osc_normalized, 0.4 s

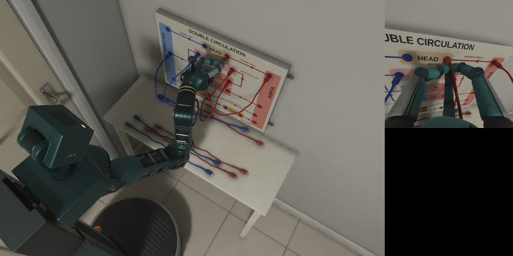R 642 -39 439, 99 -10 -9, -12 -93 -33, 4, tips 0 -8 151, 10 6 152, -9 5 152. Base. Camera 30 -455 1262, 37 33 -87, 64 -76 -2

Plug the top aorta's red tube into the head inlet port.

[0.047, -0.003, -0.018, 0.000, 0.000, 0.000, 1.00, 0.000, 0.000, 0.000, 0.000, 0.000, 0.000, 0.000, 0.000, 0.000, 0.000, 0.000, 0.000]
